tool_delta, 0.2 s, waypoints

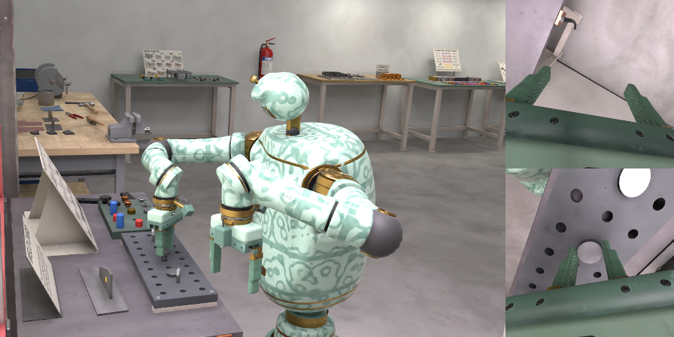R -204 660 1641, 1 100 0, -41 0 -91, 35. L -6 533 1198, 1 100 0, 66 0 -75, 110. Base. Camera 728, 1 25 97, 100 -6 0

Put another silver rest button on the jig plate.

R500499513500500500490 L500500500 B500500500
